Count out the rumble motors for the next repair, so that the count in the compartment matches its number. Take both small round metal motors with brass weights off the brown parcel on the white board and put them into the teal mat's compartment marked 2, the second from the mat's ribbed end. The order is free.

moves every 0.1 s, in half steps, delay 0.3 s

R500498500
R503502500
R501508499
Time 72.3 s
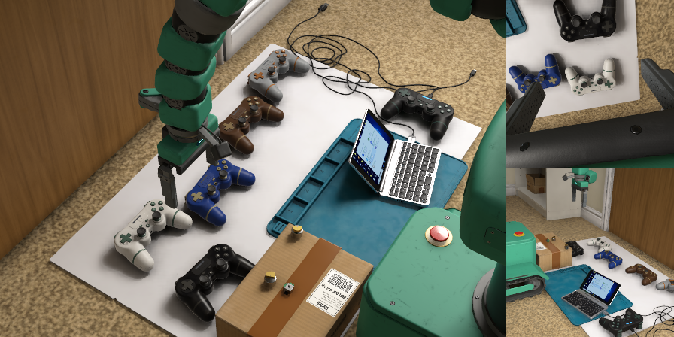C547 R470761490500600500445500417110e492640481

R501510499
Re501510501
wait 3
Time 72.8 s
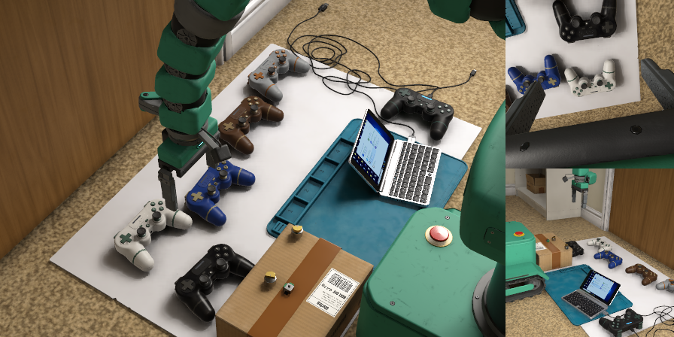C547 R470763490500600500445500417110e492642481

hold
R514512492500486500460
R533526483500472500460
R555544474500468500460
R566554466501468501460
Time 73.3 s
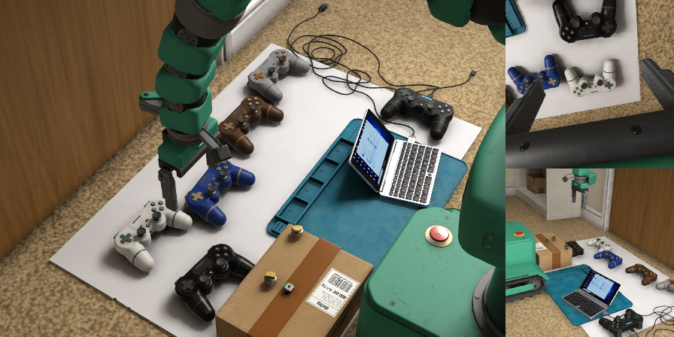C547 R470763490500600500446500416110e492642481

R579564459500468500460
R576564462500468500500
R568560464500472500500
R555554471499474501500
R549550474497476500500
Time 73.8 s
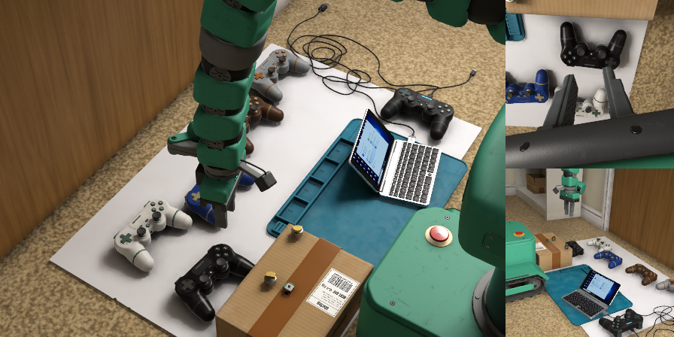C547 R486777482500600500472500404030e495651479

R548552475497476500500
R543550476499474501500
R535544482499472501500
R526540484499468501500
R515528489499476501500
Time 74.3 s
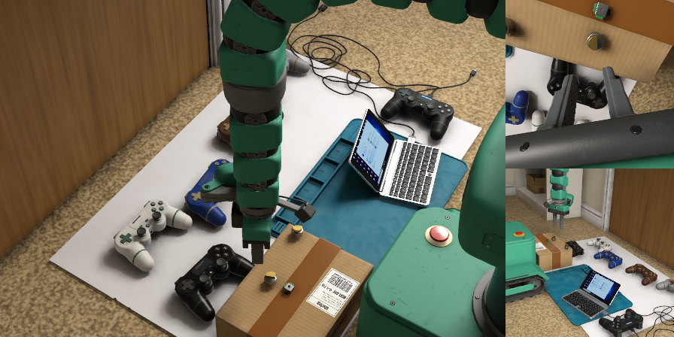C547 R500792475501600500496500400030e497665475

hold
R499498501
hold
hold
hold
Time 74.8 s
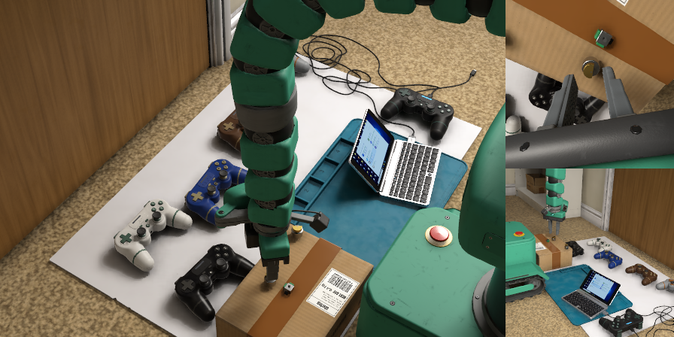C547 R505799472500600500514500401030e500674474

hold
R500496500
R500494500
hold
hold
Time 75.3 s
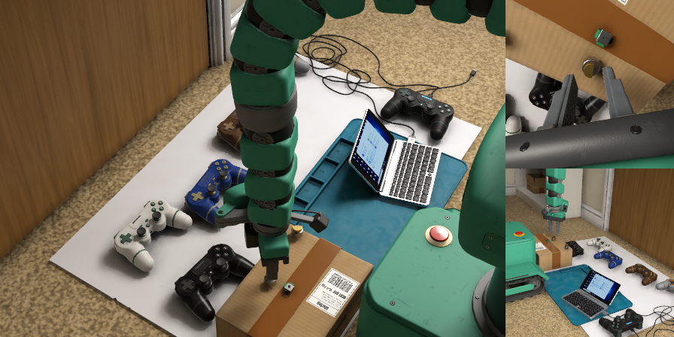C547 R505799472500600500514500401030e500674474

hold
R501504501501516501500
R501510501501532501500
R503512500501538499500
R501512501500538500500
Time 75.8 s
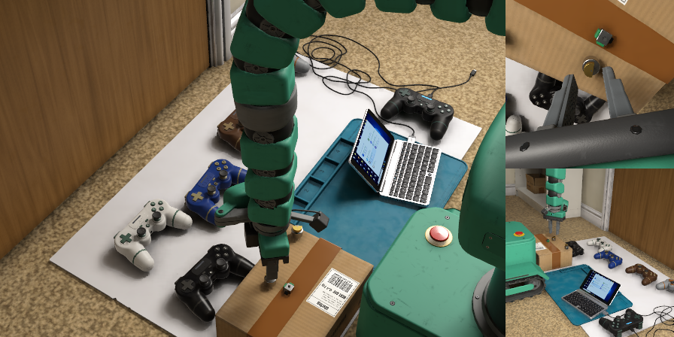C547 R505799472500600500513500401030e500673474

R501510501500536500500
R501508501500530500500
R501504499500518500500
R501502499
R500500500
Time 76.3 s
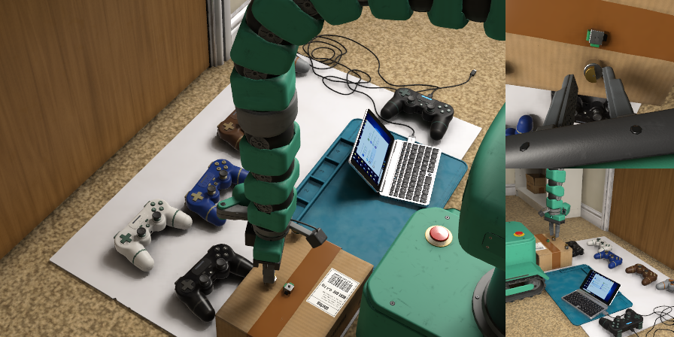C547 R505803473500600500479500402030e500677475

R500500500500500500470
hold
hold
hold
hold
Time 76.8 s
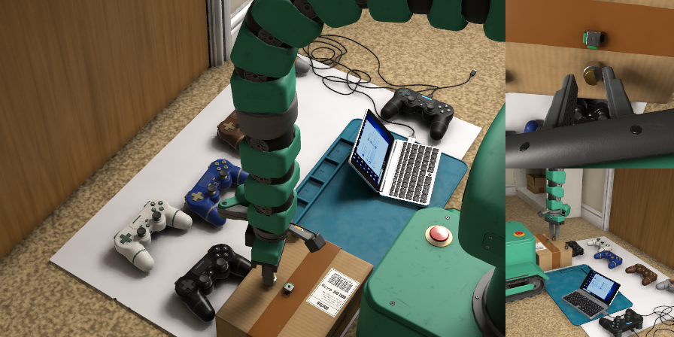C547 R505804473500600500474500403029e500678475

hold
R499478499
R500460503500502500500
R506458519500504500500
R513468534500506500500e527470527
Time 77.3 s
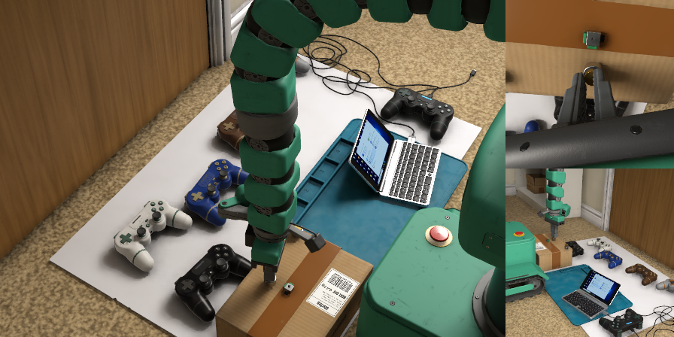C547 R505804472500600500474500403011e500678475

R515472546500506500500e525478539
R520478560499506501500e523482558
R529488582500508500500e531492583
R537494596500510500500e542498598
R537494602500510500500e547500601
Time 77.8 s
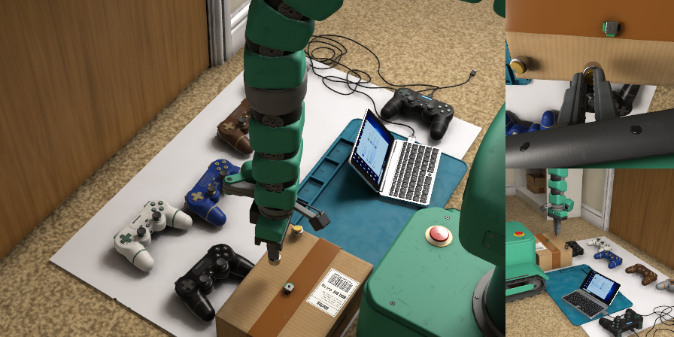C547 R508795480500600501470501404011e504669478

R533492595500508500500
R525492577501506499500
R520490566501506499500
R517492563503506500500
R518498557503506500500
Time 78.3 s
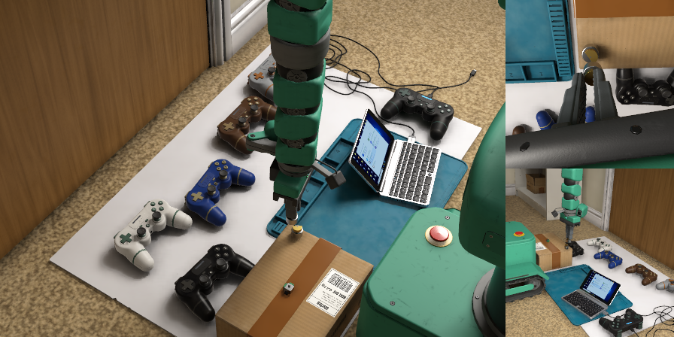C547 R517795504500600499463499407011e515669503

R513500556504504502500e541504533
R516504553504504504500e550508533
R516506553505504506500
R516514550505506506500
R512516549507506505500
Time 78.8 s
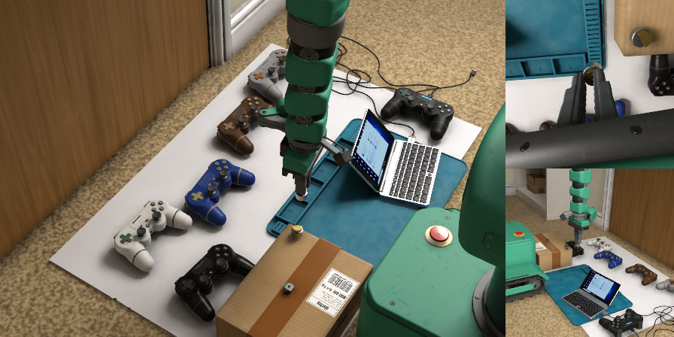C547 R522795519500600502458501409011e523669516

R512518546507506507500
R512522549508506509500
R517536560511506509500
R519552567514508512500
R515552560514508512500e564568525
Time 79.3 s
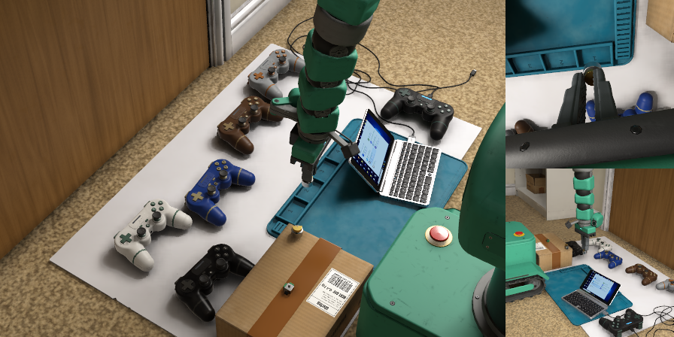C547 R526801532496600507454504411011e539675524

R510542546514508512500e536552513
R510538532512506508500e518546505
R510532526512506508500e513538502
R506524516510502507500e496528501
R505518512508502506500e489520500
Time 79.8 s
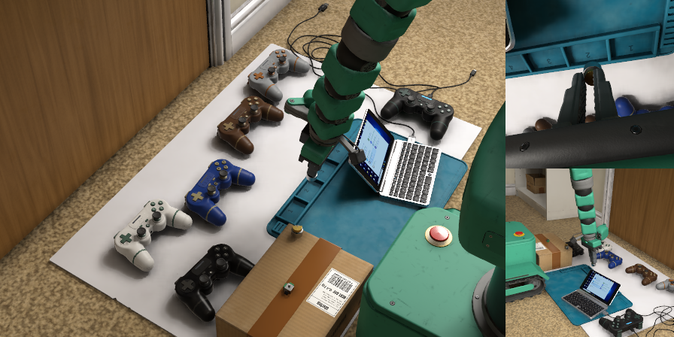C547 R530813546489598517448509415011e555690531

R502510509507502505500e487514498
Re497506497
hold
hold
R500500500
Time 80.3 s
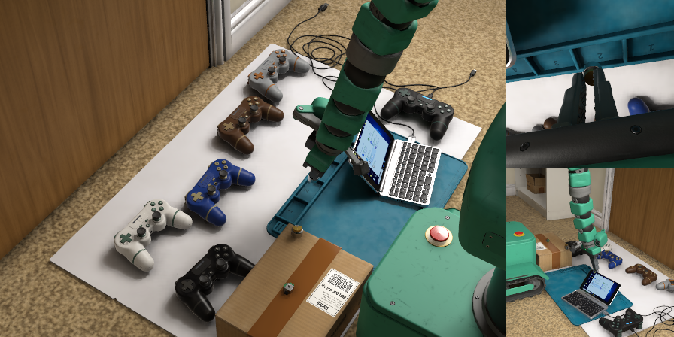C547 R531819550484596525445512417011e556697532

R503510497502500496500
R504520496505500493500
R506522497505500493500e443518482
R504516499503500492500e440514479
R503510500e443508477
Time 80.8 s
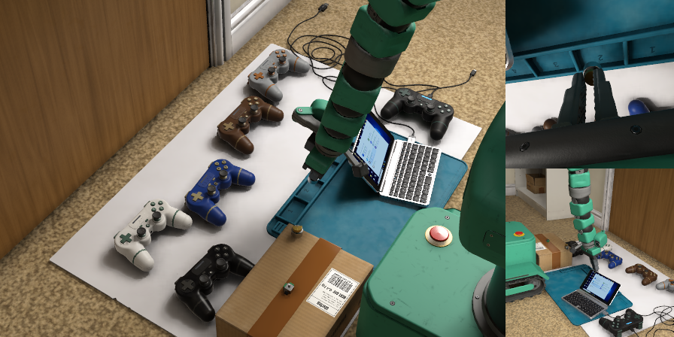C547 R532821549485596525445513417011e555698531

Re454504477
hold
hold
R500498497501500499500
hold
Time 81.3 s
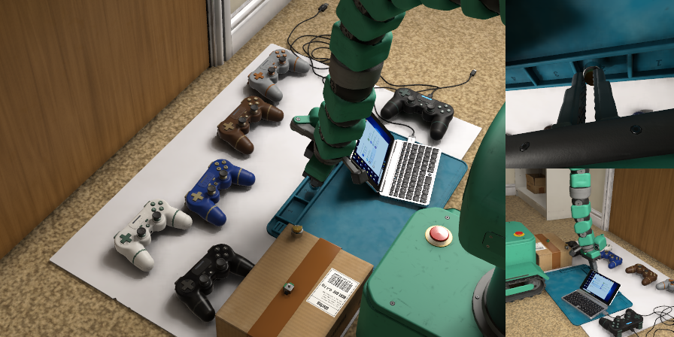C547 R532824549488596527446516417011e544702527

hold
R495498491
R488500481
R487500477499500501500
R488500478
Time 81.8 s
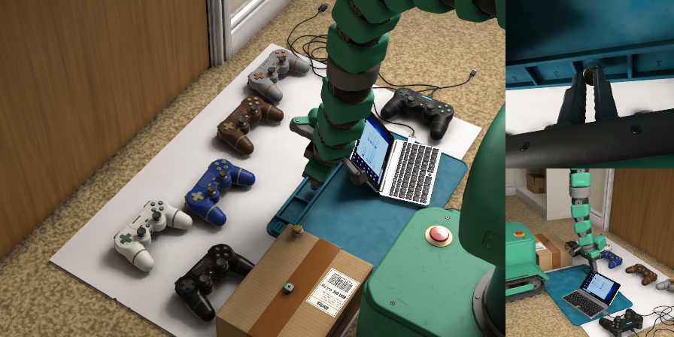C547 R532824549489596527446518418011e542702526

R491498484500500503500
R492498488
hold
hold
hold
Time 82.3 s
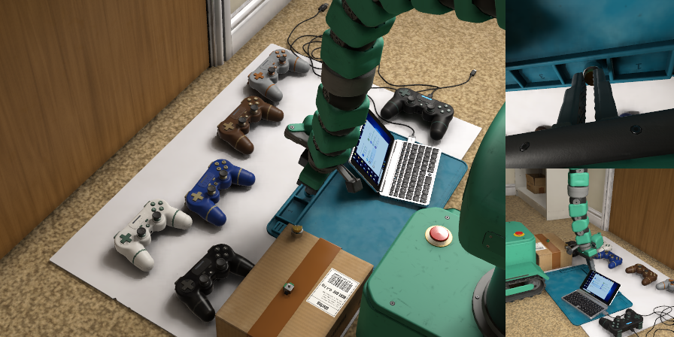C547 R529825544488595527446517418011e539702523

hold
R501498499500500500510
R501498499500500500509
hold
hold
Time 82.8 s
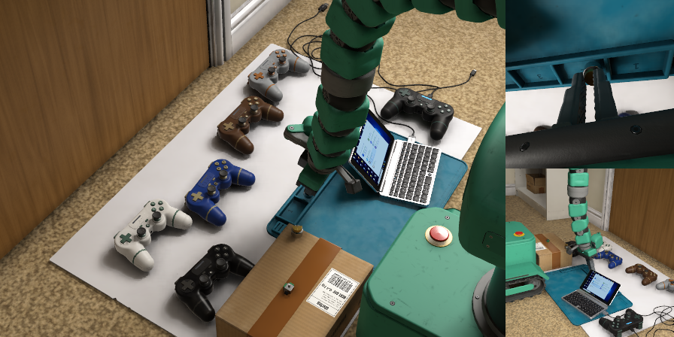C547 R528825543488596527446517418011e539702523

hold
R501490499487500495500
R503478494475500488500
R503458492468494483500
R502440485468488483500
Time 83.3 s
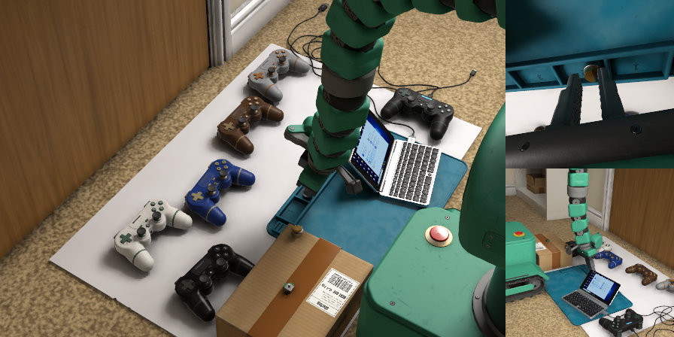C547 R529825543488596526446516417020e539702523

R498426477475484488500
R493420469483482491511e464424484
R493424457492480494500e464428467
R488430449496480496500
R486446450497484497500
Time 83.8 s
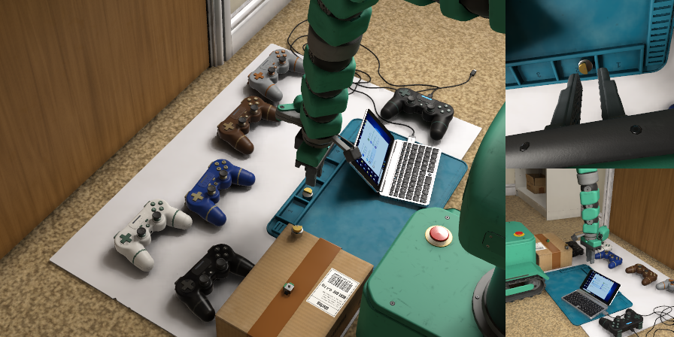C547 R529811539498600503454502411020e534688527

R489468453497488497500
R490478460499490499500
R490482457499488499500e483490437
R487486441499486499500e482492421
R483488423500482497500e476494413
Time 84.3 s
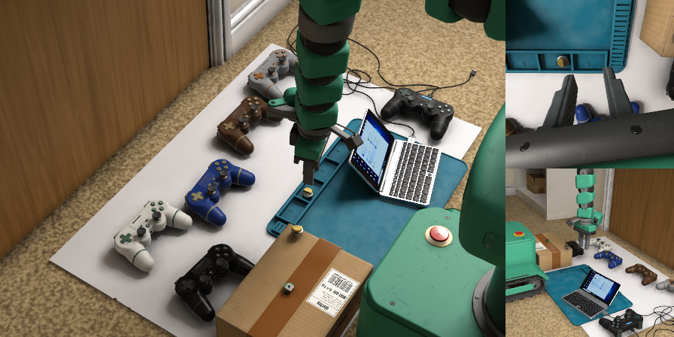C547 R525798527500600500468500405031e528673520

R482494419501480499500e473498421
R483504426501480499500e474504440
R484510436500482500500e473512457
R488512449499482499500e476514457
R491512464499480499500
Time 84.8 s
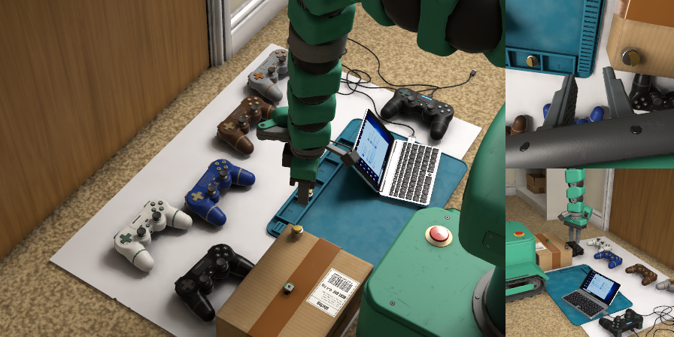C547 R521796510500600500482500402031e523670504

R494510476500482500500
R498504489500490500500
R499498496
hold
hold
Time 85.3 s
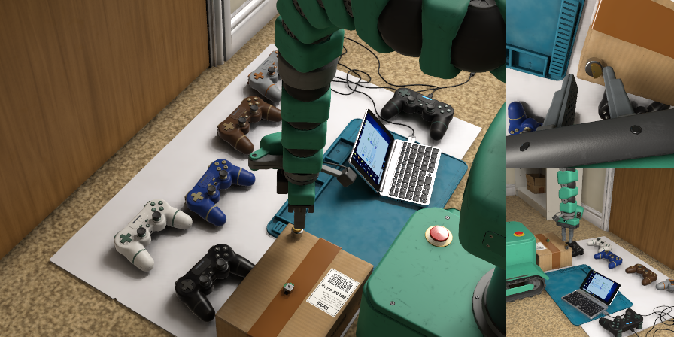C547 R519799499500600500498500400031e518673493

R497506494500496500500
R493514490501494501500
R492516491501492501500
R496514498501494501500
R497510500500496500500
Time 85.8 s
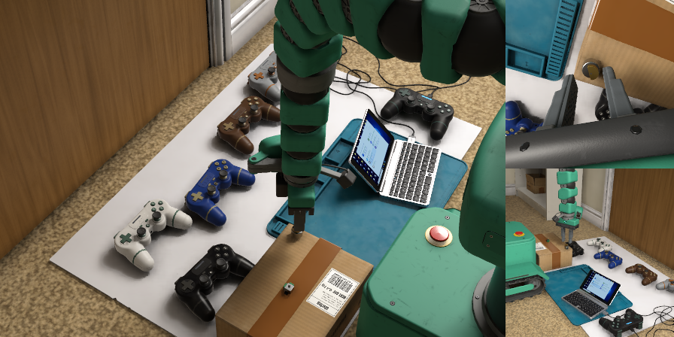C547 R518800498500600499500499400031e517674491

R499506499500498500500e496510498
Re497504503
hold
hold
R500498500500500500470
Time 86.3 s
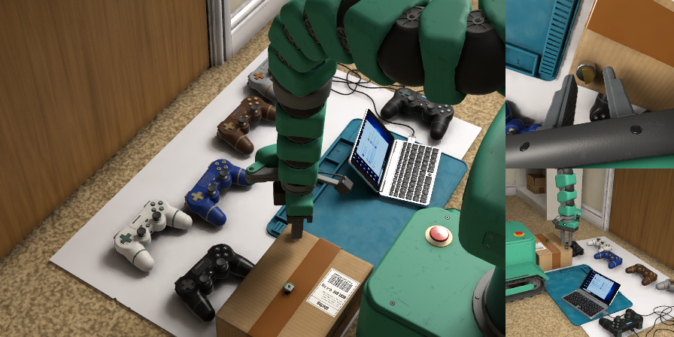C547 R517804498500600500504500400031e515679485

hold
hold
hold
hold
hold
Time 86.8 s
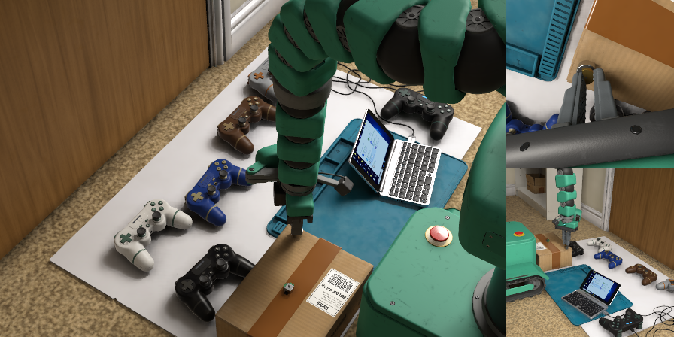C547 R517804498500600500504500400011e515679485

Re500500503
Re498498515
R499498499e499496523
Re496498523
R501498501e499498523
Re502498520
hold
Re498500510
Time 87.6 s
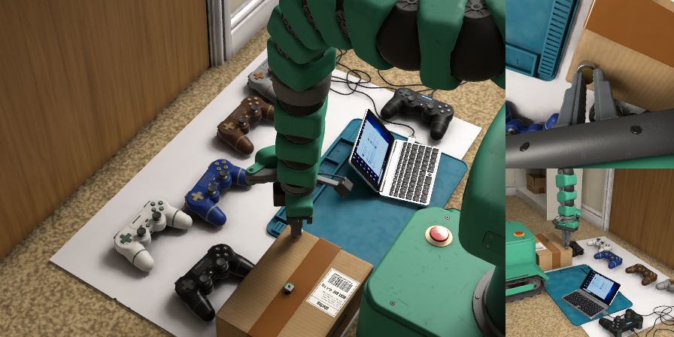C547 R517804497500600500504500400011e515679489

hold
Re500502511
hold
R500498500
Re498502507
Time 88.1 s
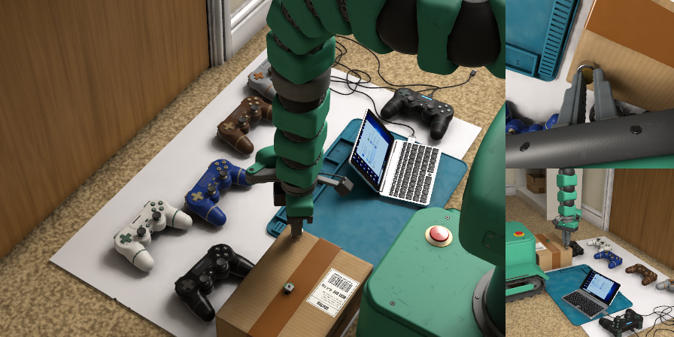C547 R517804498500600500504500400011e515678492

hold
R500500500
Re498502507
hold
hold
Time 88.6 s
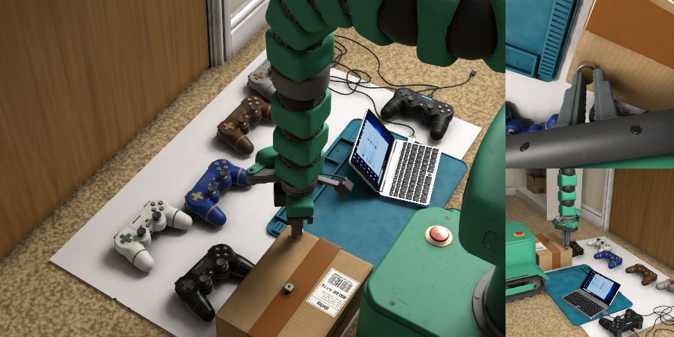C547 R517804497500600500504500400010e514678494

R499498499
hold
hold
Re497502508
hold
hold
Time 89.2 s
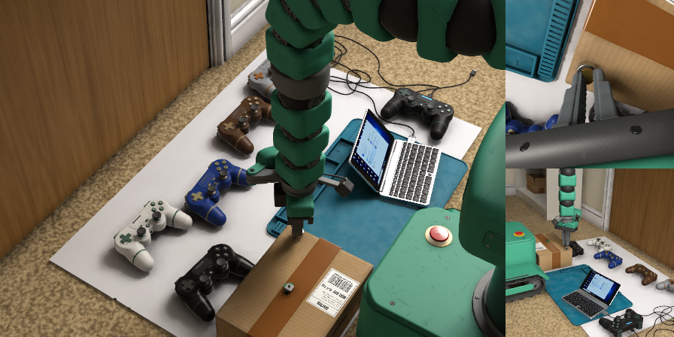C547 R518804497500600500504500400010e514678495

hold
hold
hold
Re498502507
hold
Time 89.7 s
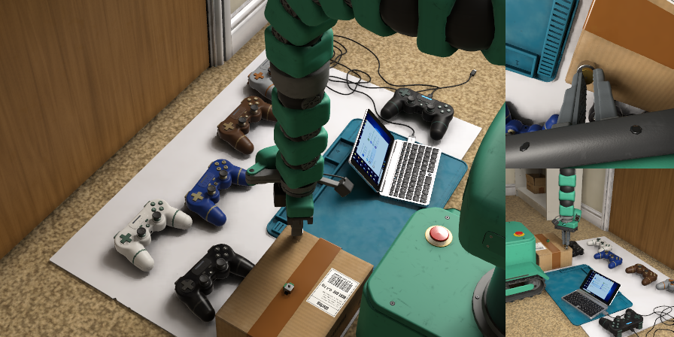C547 R517804498500600500504500400010e514678496

hold
R500500497
hold
Re497502508
hold
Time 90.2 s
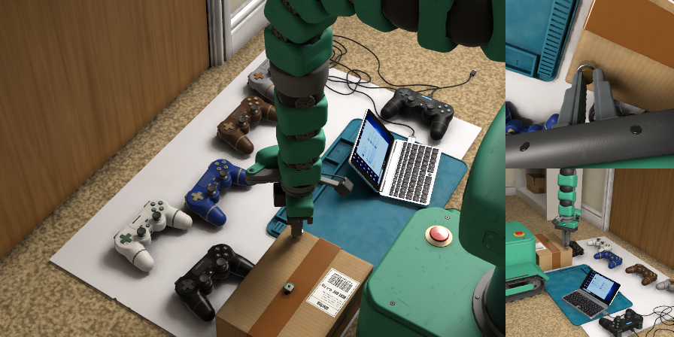C547 R517804498500600500504500400010e514678497

hold
hold
hold
hold
R500500497
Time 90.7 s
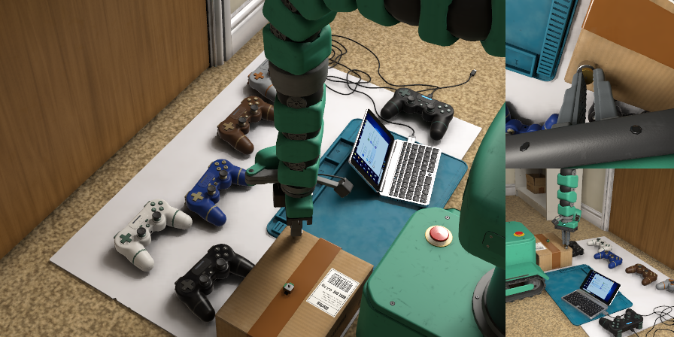C547 R517804498500600500504500400010e513678498

Re498504510
R500500497499500501500
hold
hold
R503482500499506499500
R505464506499512499500e504466516
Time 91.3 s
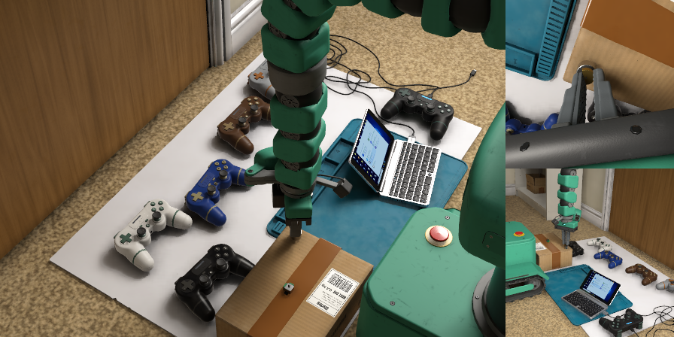C547 R517804498499600500504500400010e513678499

R510454529500516500500
R519456553499520499500
R525468577499524499500
R528490589500524497500
R528506586501522499500
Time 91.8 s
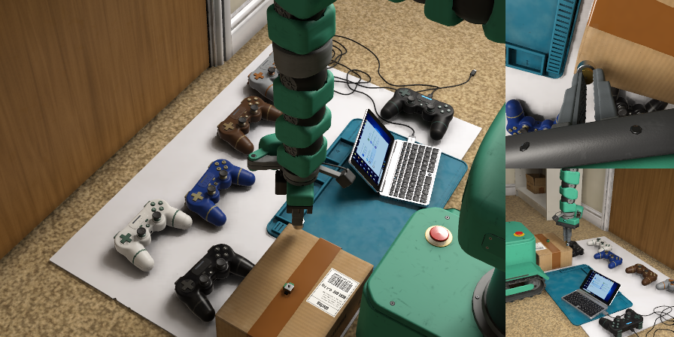C547 R518797502499600500495500400010e515673503

R523516574501518499500
R519524570503516500500
R520534574507520505500
R520546580512522510500
R520560572515524513500
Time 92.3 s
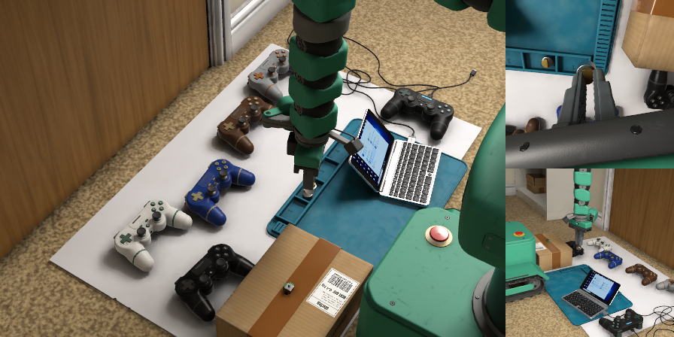C547 R525797522501600499476499403010e525670519

R513564561518524516500
R506560554520524519500
R506552538520522519500
R503536530520516519500
R502524520518512516500
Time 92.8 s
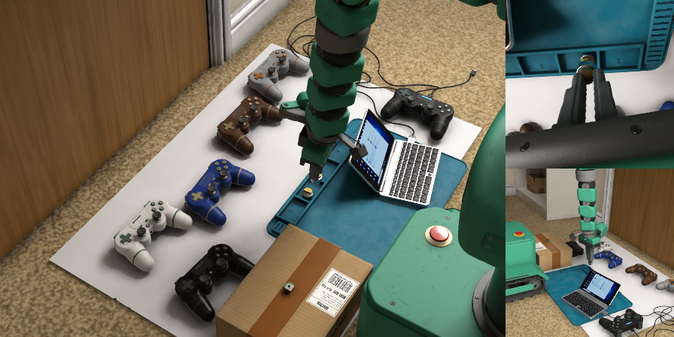C547 R530812542493599511456507410010e537685529

R500510511
hold
hold
R500496500
R500500500
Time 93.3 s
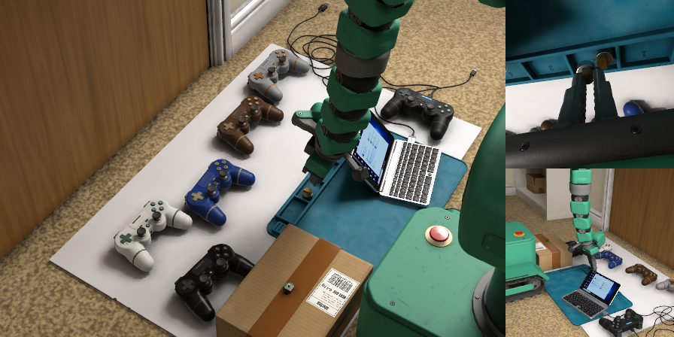C547 R531820547484595525445513417010e547697529

R499508501
R499518501
R500520503501500501500e498524491
R503516500e496520490
R503508500e485512487
R503502500e478506485
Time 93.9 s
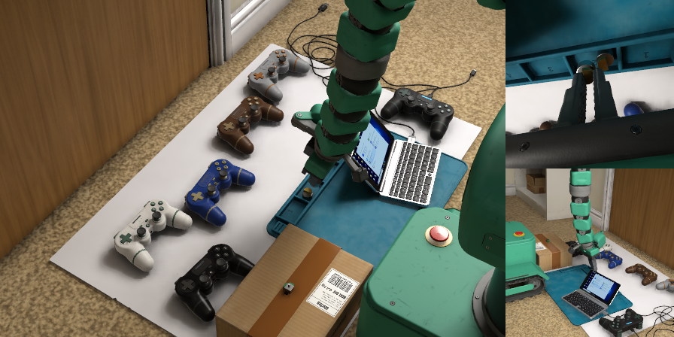C547 R530822548484595525445512417010e547699529

Re481500488
hold
hold
hold
R499498499497498500500
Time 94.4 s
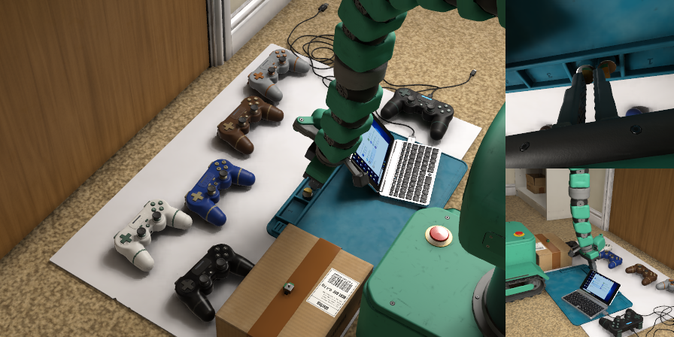C547 R531824548483595525445512417011e544702527

hold
R499498499
R499498499499500501500
hold
hold
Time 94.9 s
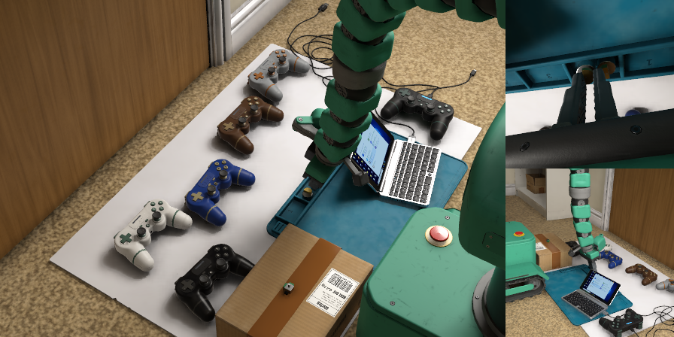C547 R531824548483596524446512417011e544702527

R500498500500500500510
R500498500500500500509
hold
hold
R500494500
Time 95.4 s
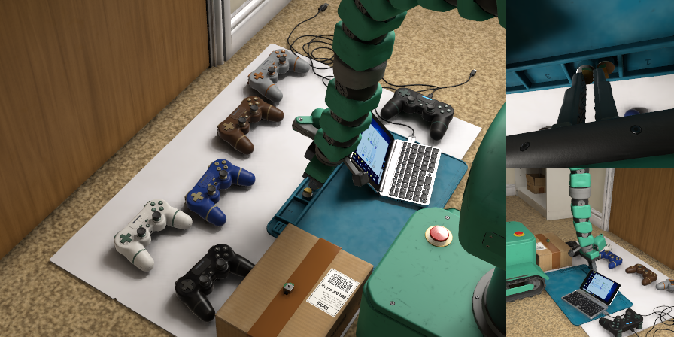C547 R531824547483596524446511417011e544702527

R500476500
R500456500499500501500
R499430496
R495412491499500499531
R489408485499500499500
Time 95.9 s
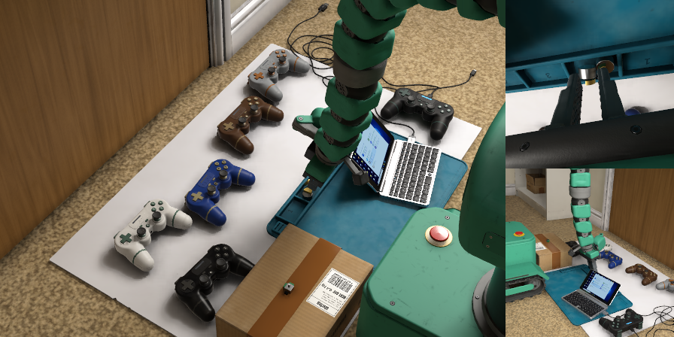C547 R530823547483596524446511417020e544700528

R488422484
R491442484
R490456490
R496478493
R497492497
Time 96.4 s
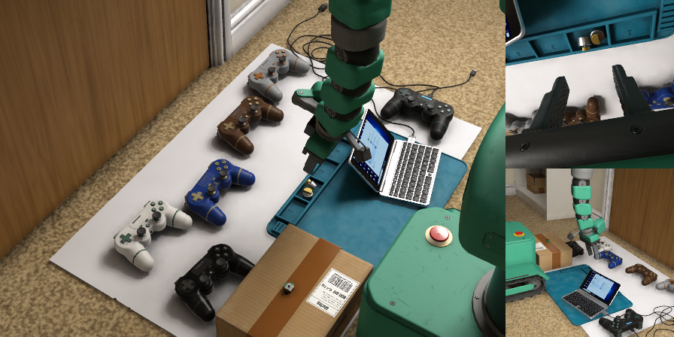C547 R529803544482596524446510417051e540680529

hold
hold
hold
R500496500
hold
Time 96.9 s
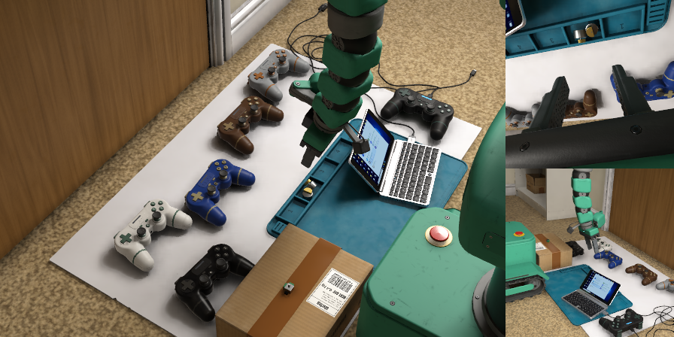C547 R528797543483596523446510417051e539674529

hold
hold
hold
hold
hold
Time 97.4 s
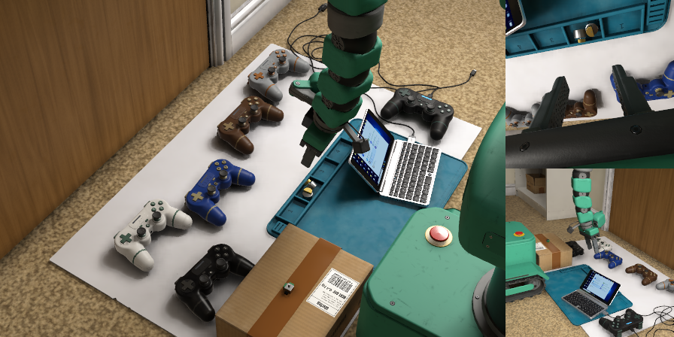C547 R528797543483596523446510417051e539674529

done
